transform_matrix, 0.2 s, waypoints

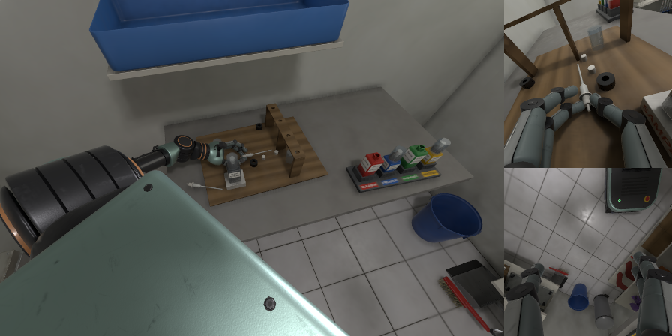R 375 -404 184, 0 0 -100, 0 100 0, 126, tips 0 -75 146, 12 74 147, -12 74 147. L 482 407 27, 72 -50 -47, -67 -66 -33, 10, tips 0 11 146, 12 -23 147, -12 -11 145. Base. Head 40 55. Camera 107 46 692, 44 37 -82, 64 -77 0
right matrix: -1.000 0.000 -0.002 0.375 0.000 1.000 0.001 -0.404 0.002 0.001 -1.000 0.184; gripper: 0.126; thumb: 0.000 -0.075 0.146; index: 0.012 0.074 0.147; middle: -0.012 0.074 0.147
left matrix: 0.149 -0.674 0.723 0.482 -0.554 -0.663 -0.504 0.407 0.819 -0.326 -0.472 0.027; gripper: 0.010; thumb: 0.000 0.011 0.146; index: 0.012 -0.023 0.147; middle: -0.012 -0.011 0.145
base: 0.000 0.000 0.000
head: 0.696 0.961

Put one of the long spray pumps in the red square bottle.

right matrix: -1.000 0.000 -0.001 0.375 0.000 1.000 0.001 -0.404 0.001 0.001 -1.000 0.184
left matrix: 0.142 -0.671 0.727 0.482 -0.558 -0.661 -0.501 0.407 0.818 -0.334 -0.469 0.027; gripper: 0.000; thumb: 0.000 0.002 0.142; index: 0.012 -0.022 0.147; middle: -0.012 -0.004 0.142
head: 0.694 0.961
